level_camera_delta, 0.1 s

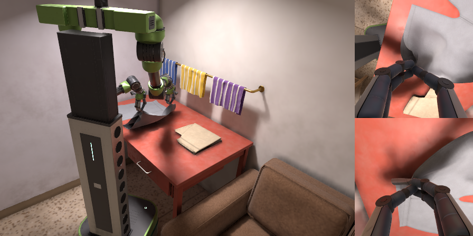R -25 843 1823, 0 100 0, -70 0 -71, 0, tips 0 -1 141, 12 3 144, -12 2 144. L -228 784 1565, 0 100 0, 52 0 85, 0, tips 0 5 141, 12 -8 145, -12 -7 145. Base. Camera 1747, 2 47 88, 100 -4 0

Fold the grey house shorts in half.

R501500499t500513493i500487494m500488494 L501500499t500485492i500514493m500514494 B503505500
